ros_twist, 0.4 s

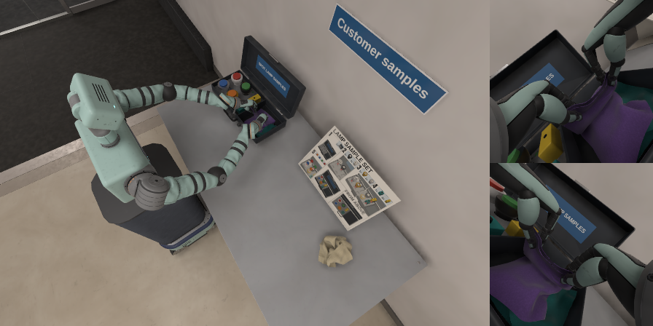R 704 -46 89, 38 24 -89, 88 22 43, 0, tips 12 31 106, 17 43 106, 2 43 106. L 705 38 90, 39 -24 -89, -87 22 -44, 0, tips 13 -31 106, 17 -42 105, 5 -43 107. Base. Camera 176 -659 1207, 24 37 -90, 82 -57 -2

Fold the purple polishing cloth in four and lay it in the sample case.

right_twist: {linear: {x: -0.050, y: -0.001, z: -0.028}, angular: {x: 0.00, y: 0.20, z: 0.00}}
right_gripper: {position: 0.000}
right_thumb: {thumb_x: 0.000, thumb_y: 0.000, thumb_z: 0.000}
right_index: {index_x: 0.000, index_y: 0.000, index_z: 0.000}
right_middle: {middle_x: 0.000, middle_y: 0.000, middle_z: 0.000}
left_twist: {linear: {x: -0.049, y: -0.001, z: -0.033}, angular: {x: 0.01, y: 0.20, z: 0.00}}
left_gripper: {position: 0.000}
left_thumb: {thumb_x: 0.000, thumb_y: 0.000, thumb_z: 0.000}
left_index: {index_x: 0.000, index_y: 0.000, index_z: 0.000}
left_middle: {middle_x: 0.000, middle_y: 0.000, middle_z: 0.000}
cmd_vel: {linear: {x: 0.000, y: 0.000}, angular: {z: 0.000}}
